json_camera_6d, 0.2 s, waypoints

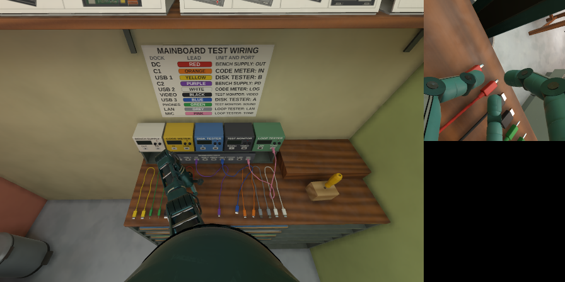R -120 297 766, 8 99 9, -82 12 -56, 29, tips 0 -23 152, 19 11 152, -20 11 153. Base. Head 0 50. Camera 832, 0 -64 -77
{"arm": {"position": [-0.120, 0.297, 0.766], "rotation": [0.569, 0.029, -0.822, -0.818, 0.119, -0.562], "gripper": 0.029, "thumb": [0.000, -0.023, 0.152], "index": [0.019, 0.011, 0.152], "middle": [-0.020, 0.011, 0.153]}, "base": [0.000, 0.000, 0.000], "head": [0.001, 0.873]}

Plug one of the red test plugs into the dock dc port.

{"arm": {"position": [-0.131, 0.300, 0.772], "rotation": [0.569, 0.029, -0.822, -0.818, 0.119, -0.563], "gripper": 0.012, "thumb": [0.000, -0.014, 0.148], "index": [0.007, 0.004, 0.146], "middle": [-0.008, 0.004, 0.147]}, "base": [0.000, 0.000, 0.000], "head": [0.000, 0.871]}
